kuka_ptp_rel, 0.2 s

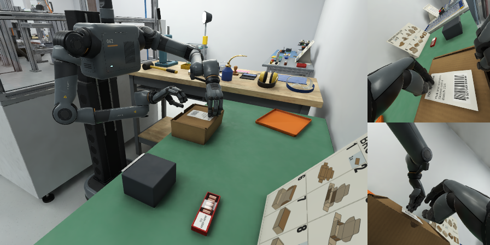R joints 1 24 -56 108 -91 -54 101, 484 12 944, 90 8 -42, 42 3 91, 18, tips 17 30 123, 25 64 124, 6 64 124, -14 64 121. L joints 55 53 -62 105 63 -43 14, 618 40 912, 9 -11 -99, -63 76 -14, 0, tips 15 -46 121, 24 -51 125, 6 -50 124, -13 -51 121. Torso joints 638. Base. Camera 948 -728 1275, -47 76 -44, 84 54 3

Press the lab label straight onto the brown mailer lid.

R: PTP_REL {A1 -3.48, A2 7.56, A3 3.36, A4 8.88, A5 6.70, A6 5.08, A7 -3.17}
R: GRIP(29.8)
R: SET_thumb({thumb_x -0.4, thumb_y -3.2, thumb_z 0.0})
R: SET_index({index_x 0.5, index_y 3.2, index_z 0.0})
R: SET_middle({middle_x 0.0, middle_y 3.2, middle_z 0.3})
R: SET_ring({ring_x -0.6, ring_y 3.9, ring_z 0.0})
L: PTP_REL {A1 -0.17, A2 2.27, A3 0.32, A4 4.35, A5 0.85, A6 -0.47, A7 -0.30}
L: GRIP(0.6)
SET_base({forward 0.0, left 0.0, turn_left 0.04})
